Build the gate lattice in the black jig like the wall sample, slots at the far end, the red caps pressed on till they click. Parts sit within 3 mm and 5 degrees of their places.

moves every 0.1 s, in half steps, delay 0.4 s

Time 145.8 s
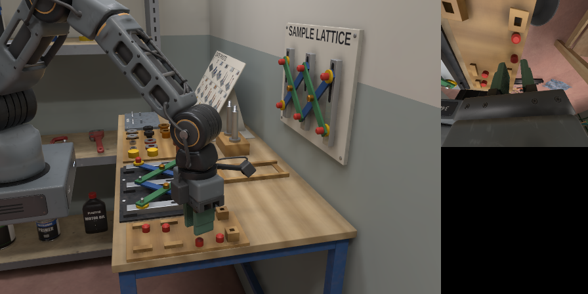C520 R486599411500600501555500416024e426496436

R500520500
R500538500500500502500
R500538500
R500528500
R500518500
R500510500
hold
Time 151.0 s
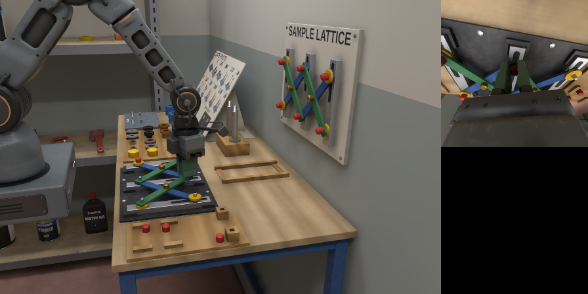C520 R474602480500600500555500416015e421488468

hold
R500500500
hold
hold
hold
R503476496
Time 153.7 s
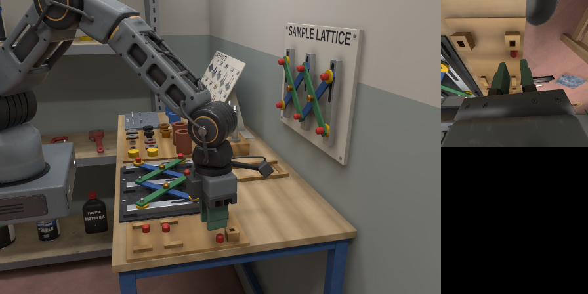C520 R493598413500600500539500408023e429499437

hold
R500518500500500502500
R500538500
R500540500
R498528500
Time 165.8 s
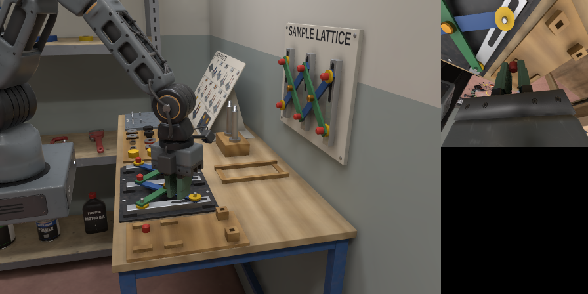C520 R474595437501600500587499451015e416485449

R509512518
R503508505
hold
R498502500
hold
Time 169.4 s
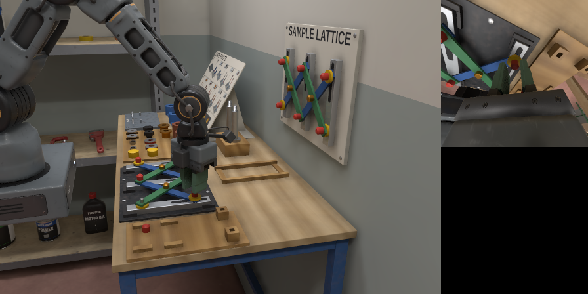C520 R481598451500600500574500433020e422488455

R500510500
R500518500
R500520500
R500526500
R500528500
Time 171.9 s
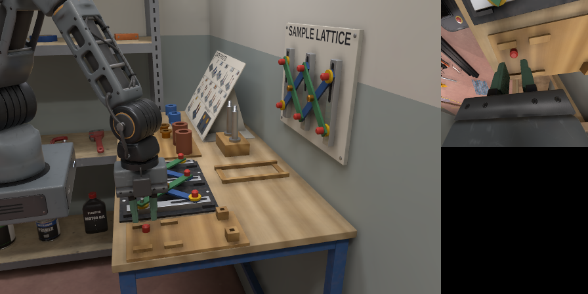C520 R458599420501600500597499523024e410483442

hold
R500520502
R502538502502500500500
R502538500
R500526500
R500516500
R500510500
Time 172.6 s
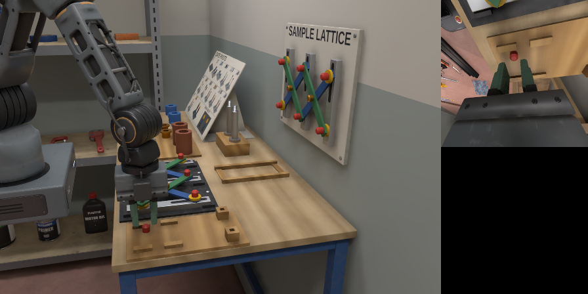C520 R458602420500600500597500523024e412484441

hold
hold
R500500500500500500476
hold
hold
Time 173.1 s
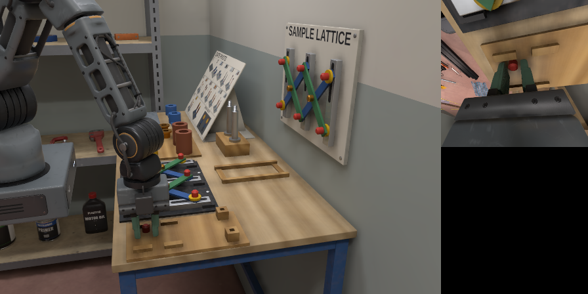C520 R458608420500600501597500522024e416487439

hold
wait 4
R500474500
R500448502500502500500
R493438517500516500500
R489446533500534502500
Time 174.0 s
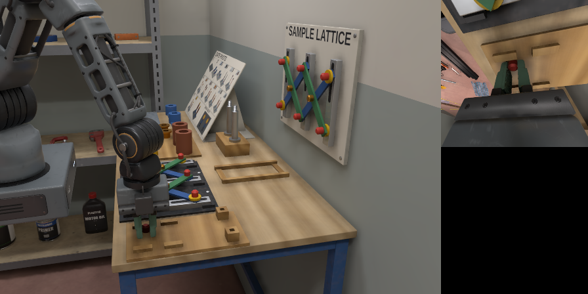C520 R458608420500600501597499522015e416487439

R485466540500548502500
R483488544500558500500
R483500544500562500500
R485502542500562500500
R483506542500558500500
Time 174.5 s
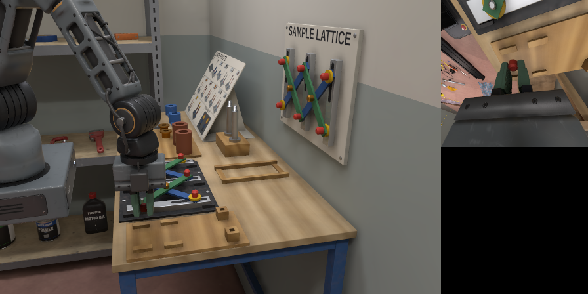C520 R457596424500600500600500509015e407481445

R483508540502554500500
R488512535502542500500
R490516525500530500500
R494512513500516500500
R497508504
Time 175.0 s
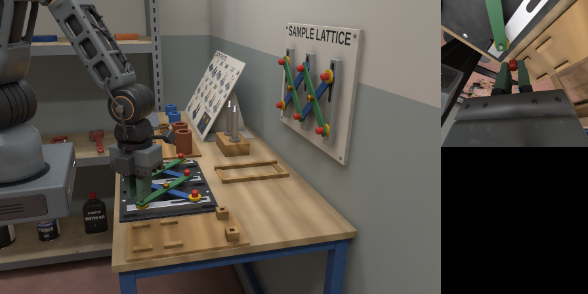C520 R452595436500600500589500454015e403478450

hold
hold
hold
R502500500
hold
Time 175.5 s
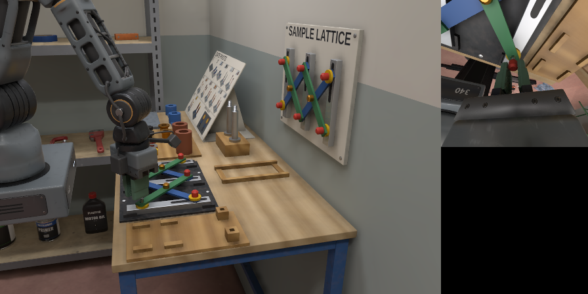C520 R450598441500600500575500434015e404478452

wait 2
R500504500
R502508502
R502510502
R500512500
R498514500
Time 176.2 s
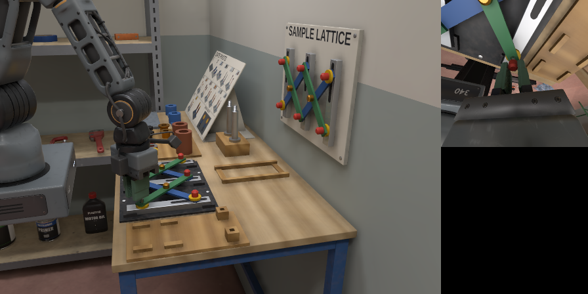C520 R450598441500600500575500434015e404479452

R500514500
R500514500
hold
hold
R500502500
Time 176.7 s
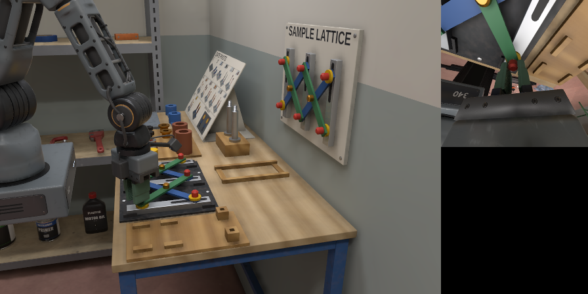C520 R450601442500600500575500434015e406479451

R500500500
hold
hold
hold
R500500500500500500510
R500500500500500500508
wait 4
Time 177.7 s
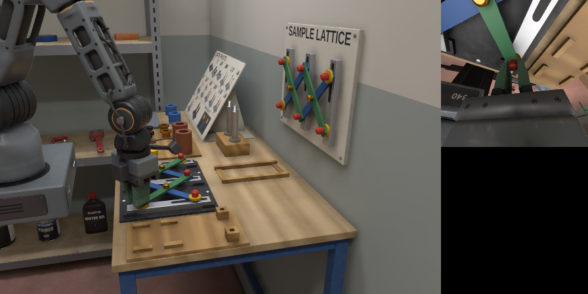C520 R450602442500600500575500434015e407480451

hold
R507488507
R514474514500500500477
R510478512
R503492505
hold
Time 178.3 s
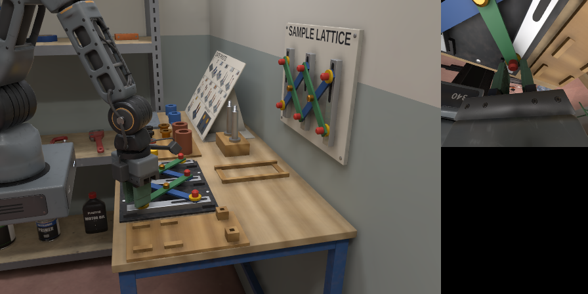C520 R450602442500600500575500434023e407480451

hold
hold
hold
R500506500
R500514500
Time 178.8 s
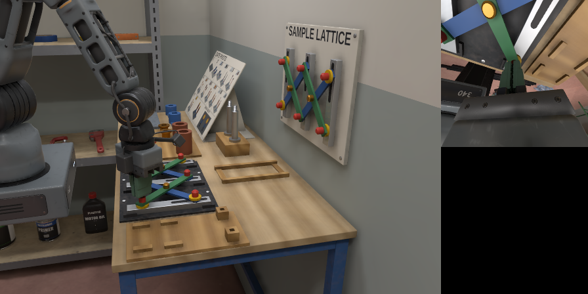C520 R452598444500600500575500434000e405479453

R500518500
R500520500
R500520500
hold
hold
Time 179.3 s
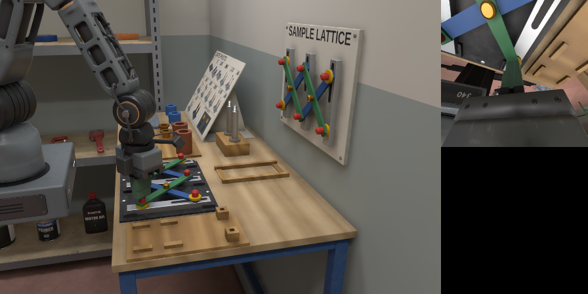C520 R452600444500600500575500434000e406479452

R500498500
R500472500500500502540
R503436494500500500540
R506416489500500498540
R517420472500500500540
R526434454500500502540
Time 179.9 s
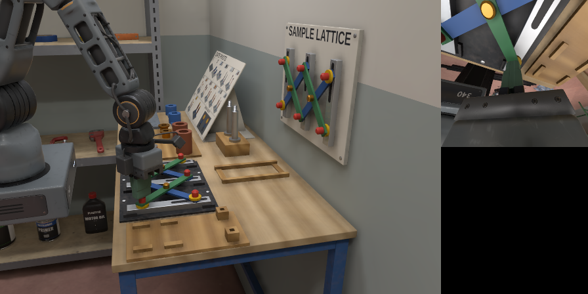C520 R452599444500600500575500434000e406479453

R535460437500500500540
R539486425500500500540
R539498423500500500534
R538500429
R529500446
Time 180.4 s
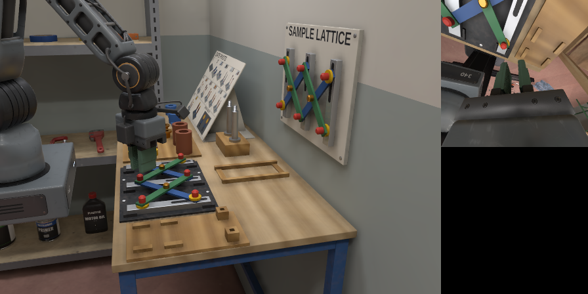C520 R456579436500600500575500434021e394475454

R520502463
R509500481
hold
hold
hold
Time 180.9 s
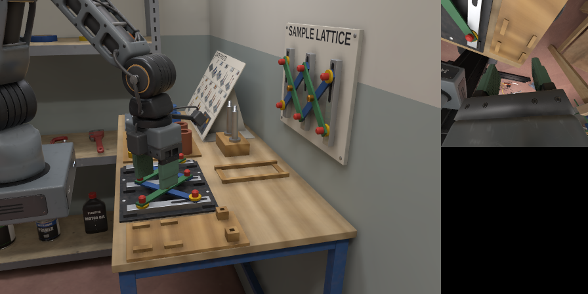C520 R466578418500600501575500434060e403479446

hold
hold
hold
hold
hold
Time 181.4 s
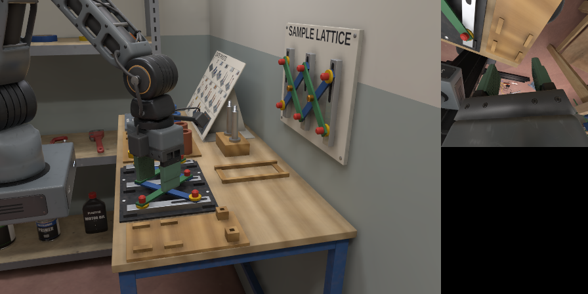C520 R466578416500600500576500434060e404479445

hold
hold
hold
hold
hold
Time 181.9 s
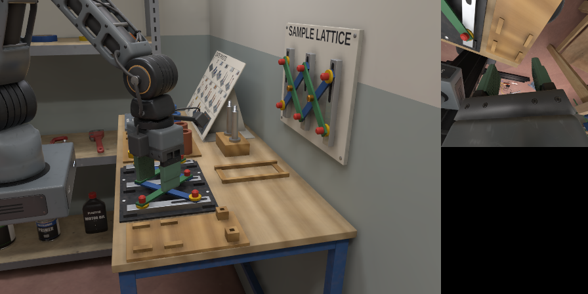C520 R466578417500600500576500434060e404479445

done
